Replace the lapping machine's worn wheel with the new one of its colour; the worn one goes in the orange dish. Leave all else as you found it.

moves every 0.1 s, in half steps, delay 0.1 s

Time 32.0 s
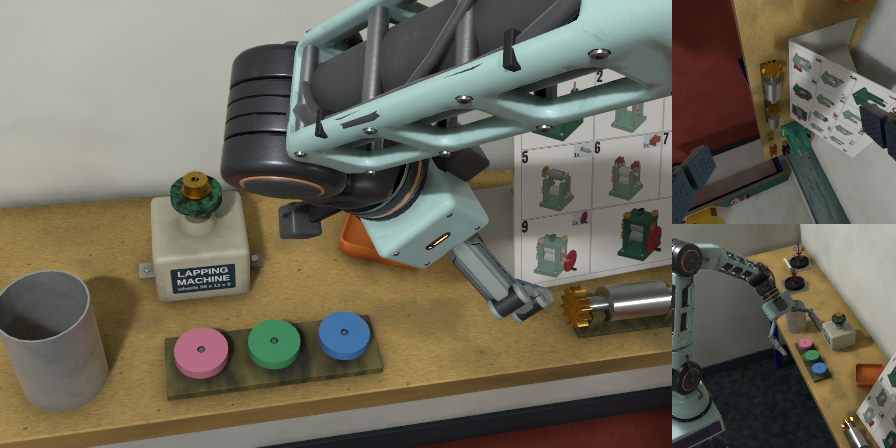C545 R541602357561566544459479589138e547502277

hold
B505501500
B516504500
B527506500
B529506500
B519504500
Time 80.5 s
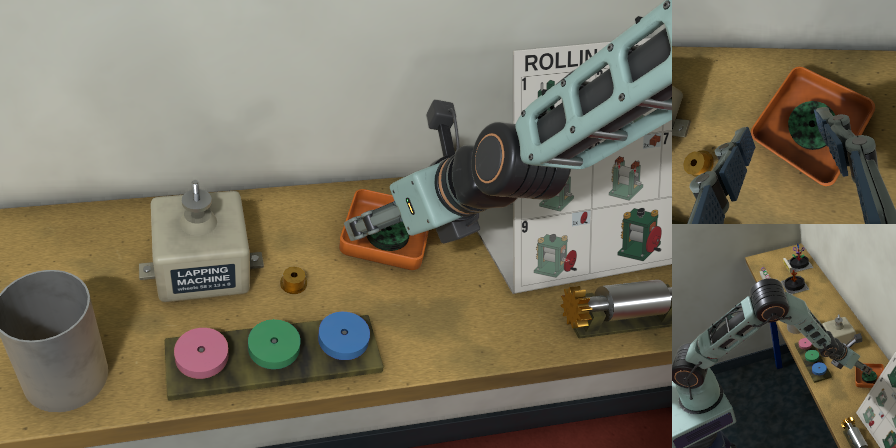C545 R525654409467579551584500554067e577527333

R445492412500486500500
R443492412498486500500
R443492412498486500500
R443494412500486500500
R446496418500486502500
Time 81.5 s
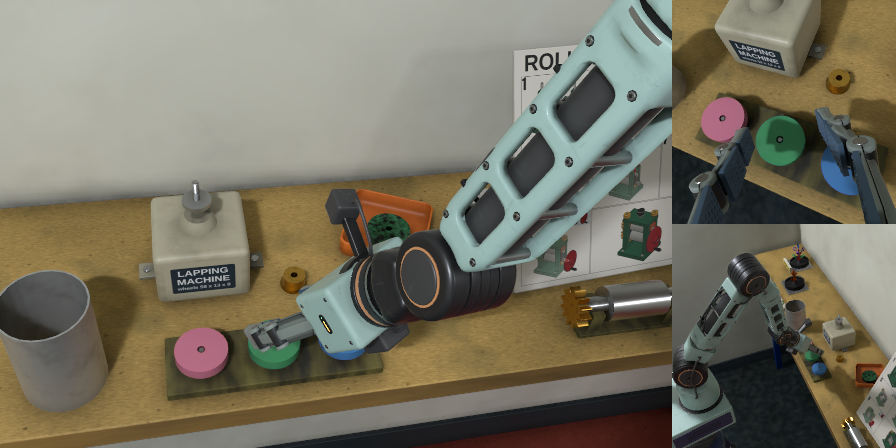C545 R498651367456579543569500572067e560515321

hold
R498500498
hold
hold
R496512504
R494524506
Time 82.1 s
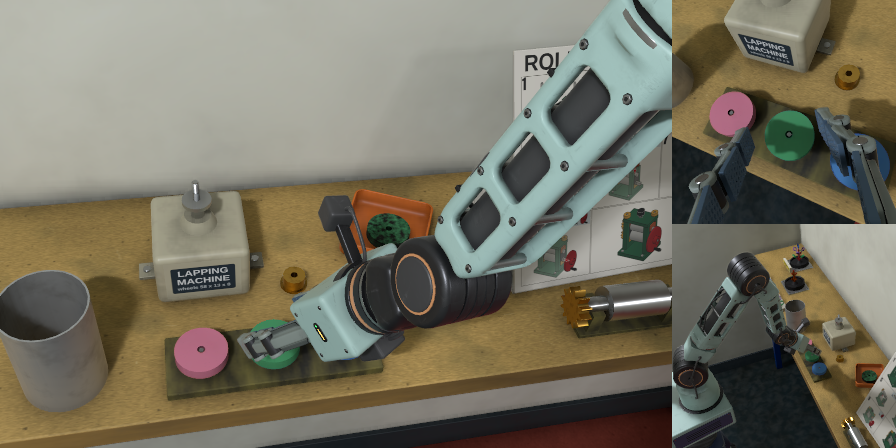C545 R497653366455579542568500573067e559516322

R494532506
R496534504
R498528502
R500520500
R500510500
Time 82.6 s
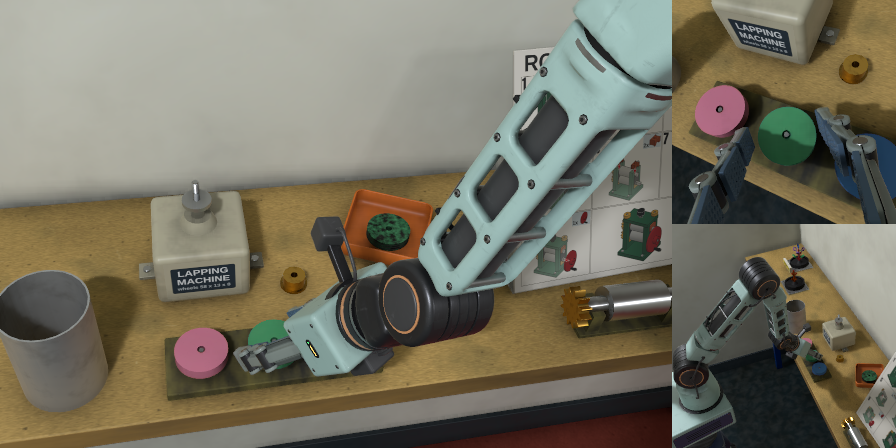C545 R496660367455579542568500573067e556522328

hold
hold
R500500500500500500479
hold
hold
hold
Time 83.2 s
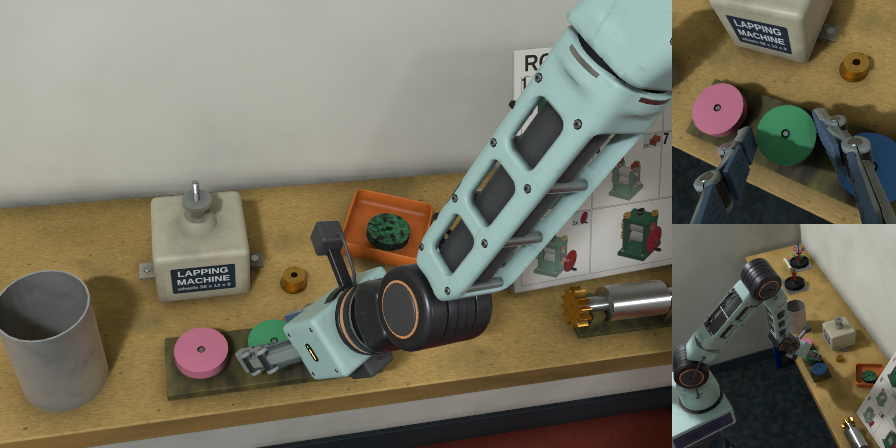C545 R496661367455579542568500573057e556523329

R500500500
hold
hold
hold
R500478500
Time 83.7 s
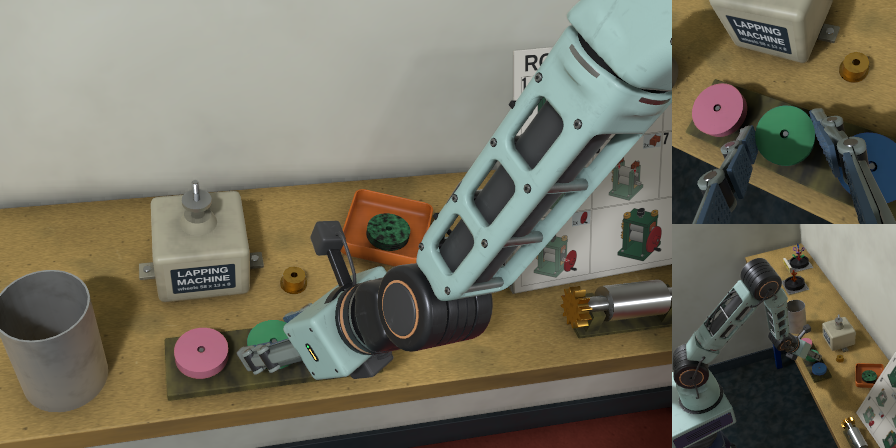C545 R496661367455579542568500573056e556523329

R500456502
R494438506500504500500
R488430516500508500500
R476426532502510500500
R464428546500510500500
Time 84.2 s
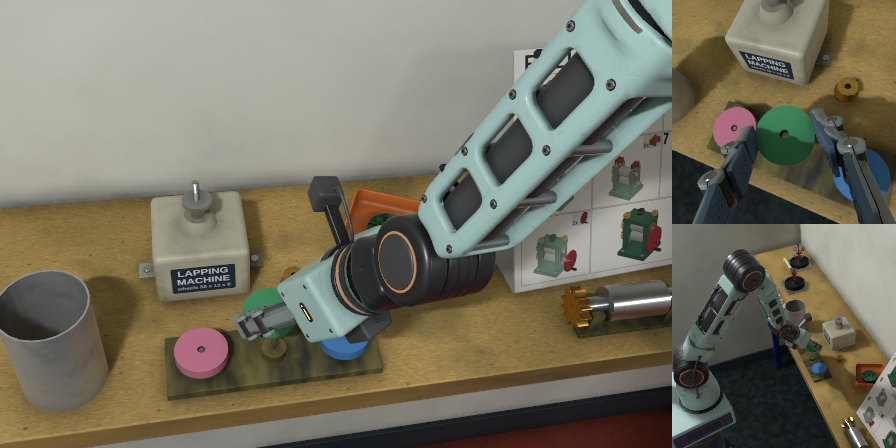C545 R494647370457579543571500570056e557514319

R456436556500510500500
R452444564502510500500
R448452566502510502500
R446460568502510502500
R452470562502510500500
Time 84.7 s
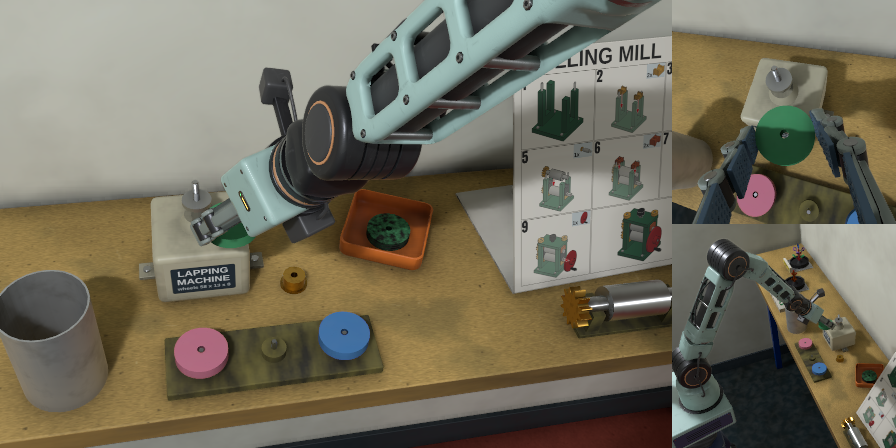C545 R480630388462579547578501562056e544510309

R456478556502508500500
R464490546502506500500
R474500536502506500500
R484504522
R492508510502502502500
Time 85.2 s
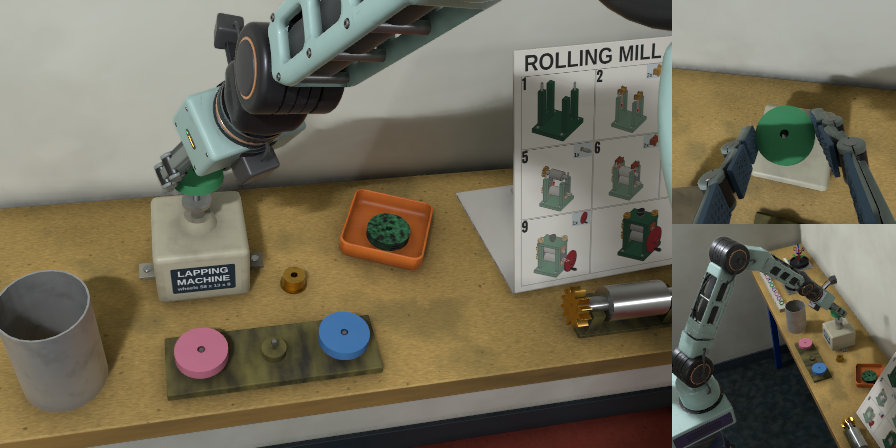C545 R471628400465579550582500558056e532515309

hold
R502502500500500500500
hold
hold
R500504500
R500508500
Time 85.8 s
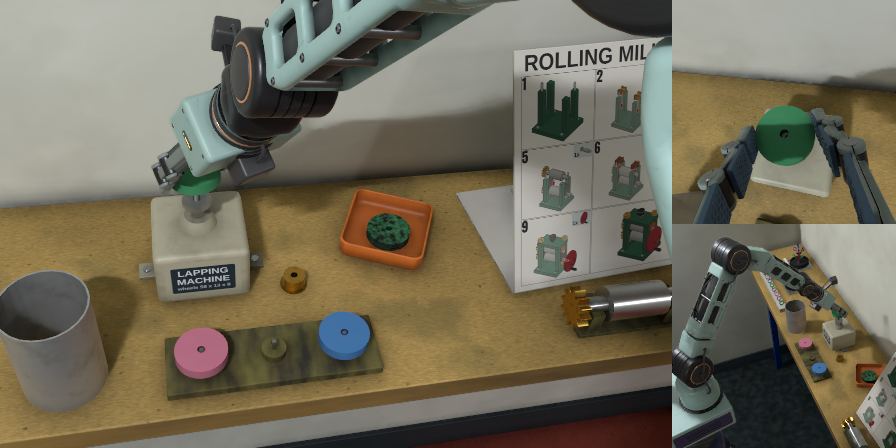C545 R471629400465579550582500557056e532515310

R500512500
R500512500
R500510500
R500508500
hold
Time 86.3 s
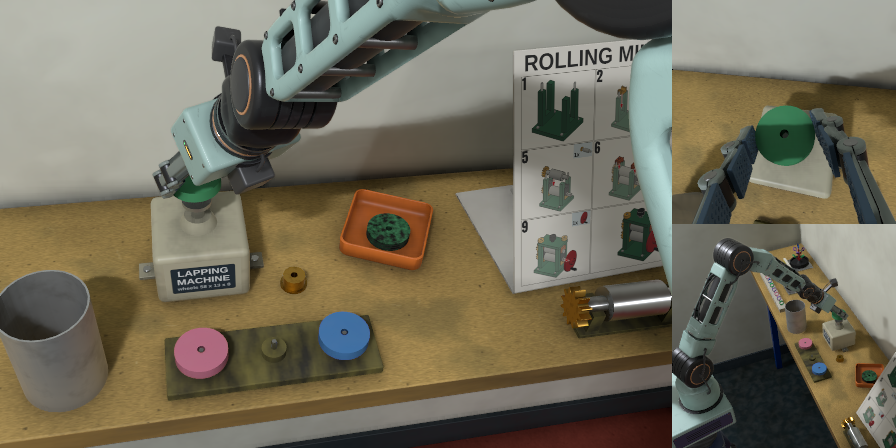C545 R471632400465579550582500557056e532517312

hold
hold
R504504494504500502500
R506510490506500504500
R506514492504500504500
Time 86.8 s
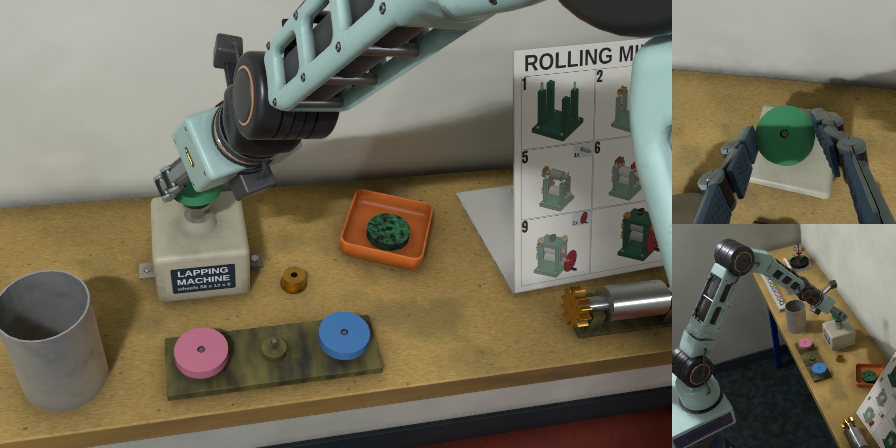C545 R471633400464577553582500557056e532517312

R504518492500500502500
R504516494496500498500
R502514498494500496500
R500512500494500496500
R500508502494500496500
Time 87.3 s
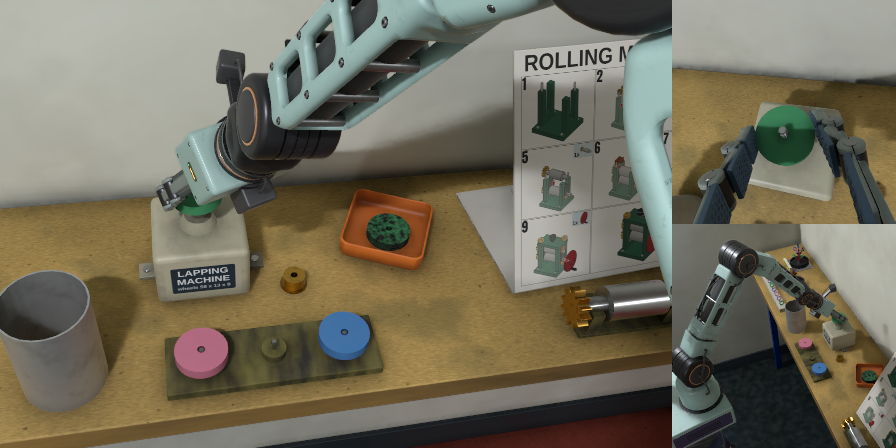C545 R471637400463577552582500557056e533518315

R498504500
hold
hold
R500504500
R500504500500500500515
hold
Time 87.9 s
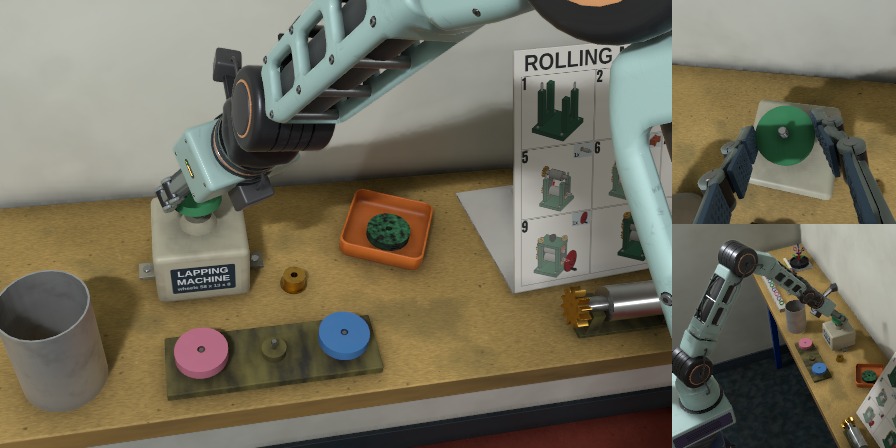C545 R471637400465579550582500557057e531519314

hold
hold
hold
hold
R500482500
R502462500500498498500
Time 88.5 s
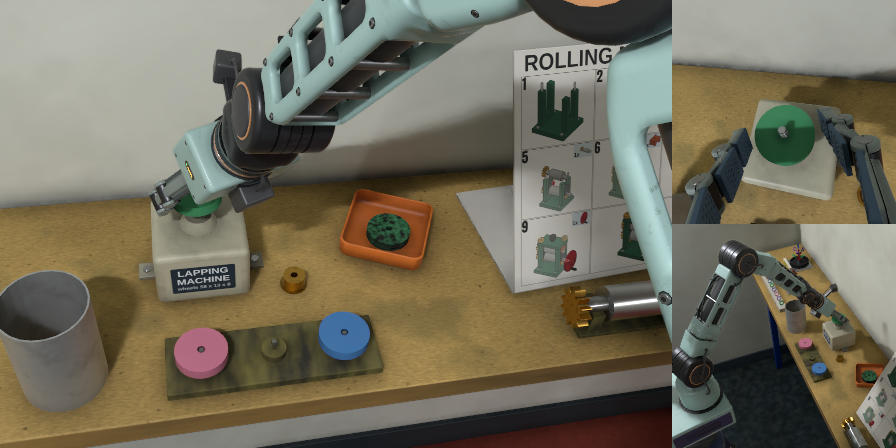C545 R471637400465579550582500557072e531519315

R510454498496492490500
R522458498492484480474
R538472498492478476500
R554490496490474474500
R560508494488474476500e516500510
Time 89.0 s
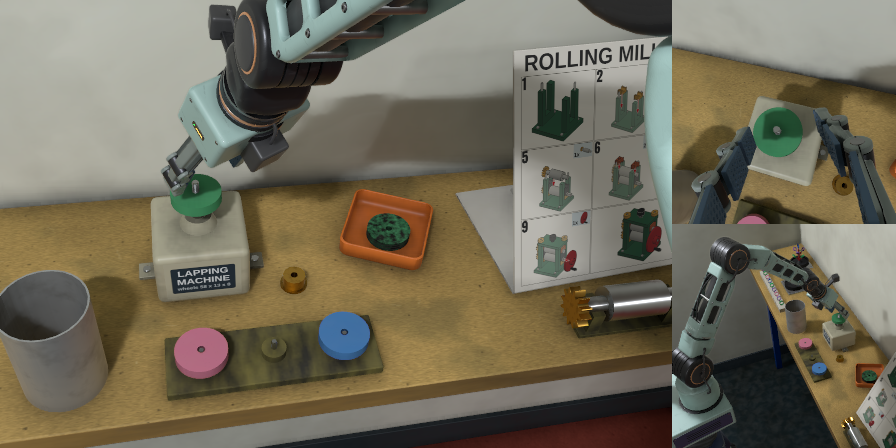C545 R478627399471586542573492568052e535514310

R556520494488474476500e508506516
R550532494488474476500
R548538496488474478500
R542546496486472478500
R536550496486472480500
